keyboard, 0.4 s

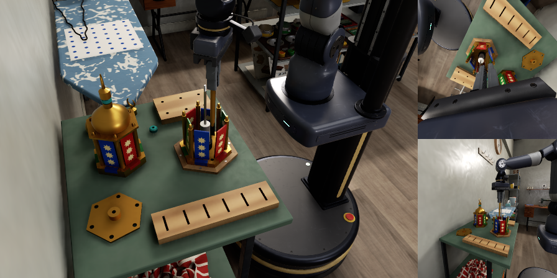R 11 422 630, 0 100 0, -32 0 -95, 7. Base. Camera 683, 0 68 73, 100 0 0

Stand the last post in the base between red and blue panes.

> f83 s4 e1 x7
